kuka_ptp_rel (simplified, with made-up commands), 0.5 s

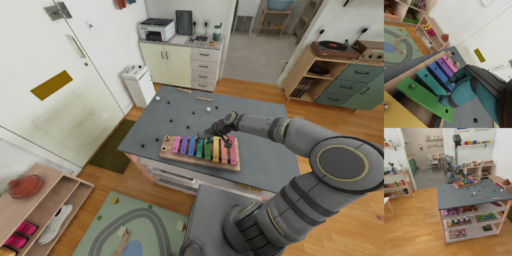R joints 46 26 71 123 19 36 -94, 374 202 94, 8 4 -100, -13 99 3, 16, tips 13 20 104, 13 59 105, 5 37 54. Torso joints 515. Base. Head 15 52. Camera 29 161 664, 58 17 -79, 26 -97 -1

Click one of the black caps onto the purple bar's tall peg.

PTP_REL {A1 -0.19, A2 -0.14, A3 0.17, A4 -0.14, A5 0.00, A6 0.02, A7 0.38}
GRIP(19.1)
SET_thumb({thumb_x 0.0, thumb_y -2.3, thumb_z 0.5})
SET_index({index_x -0.3, index_y 4.1, index_z 0.6})
SET_middle({middle_x 0.0, middle_y 0.3, middle_z 6.0})
